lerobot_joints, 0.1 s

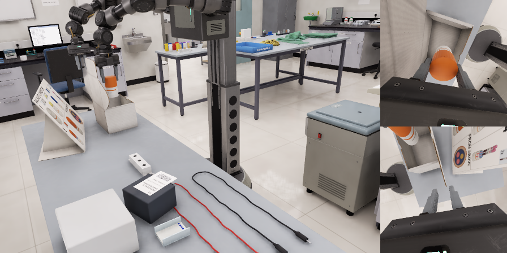R joints 101 19 -125 61 -49 35 -126, 679 -198 289, 4 32 -95, 100 -2 3, 28. L joints 99 -7 -124 63 -61 23 -102, 598 19 245, 1 0 -100, -100 -6 -1, 58. Torso joints 887. Base. Camera 984 1519 580, -45 -81 -38, -86 51 -6
{"right_j1.pos": 101.1, "right_j2.pos": 19.2, "right_j3.pos": -124.9, "right_j4.pos": 61.3, "right_j5.pos": -49.1, "right_j6.pos": 34.6, "right_j7.pos": -126.4, "right_grip.pos": 26, "left_j1.pos": 99.3, "left_j2.pos": -7.5, "left_j3.pos": -124.3, "left_j4.pos": 63.5, "left_j5.pos": -61.2, "left_j6.pos": 23.2, "left_j7.pos": -102.1, "left_grip.pos": 53, "t1.pos": 887.0, "forward.pos": 0.0, "left.pos": 0.0, "turn_left.pos": 0.0}

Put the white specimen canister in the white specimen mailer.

{"right_j1.pos": 101.2, "right_j2.pos": 17.1, "right_j3.pos": -127.1, "right_j4.pos": 58.4, "right_j5.pos": -49.9, "right_j6.pos": 36.7, "right_j7.pos": -128.3, "right_grip.pos": 26, "left_j1.pos": 99.4, "left_j2.pos": -7.4, "left_j3.pos": -124.2, "left_j4.pos": 63.7, "left_j5.pos": -61.2, "left_j6.pos": 23.1, "left_j7.pos": -102.0, "left_grip.pos": 44, "t1.pos": 887.0, "forward.pos": 0.1, "left.pos": 0.0, "turn_left.pos": 0.0}
